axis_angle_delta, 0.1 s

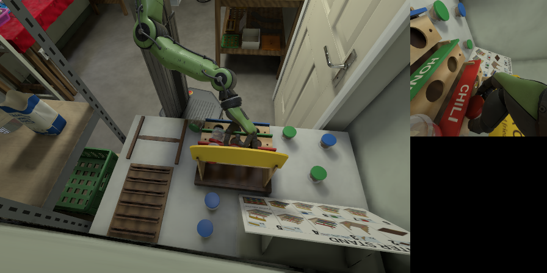R 482 -633 170, -12 -70 -71, 99 -13 -3, 47, tips 15 15 124, 24 77 126, 6 77 125, -10 40 66. Base. Camera 511 -930 741, -21 48 -85, 95 32 -6

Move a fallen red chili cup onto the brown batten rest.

position: 0.0 0.1 0.1; rotation: -0.79 0.02 -0.61 0.1; gripper: 3.1; thumb: 0.1 1.3 -0.1; index: -0.1 -0.6 -0.1; middle: 0.0 -0.4 -0.1; ring: 0.0 0.0 -0.2
base: 0.0 0.0 0.0
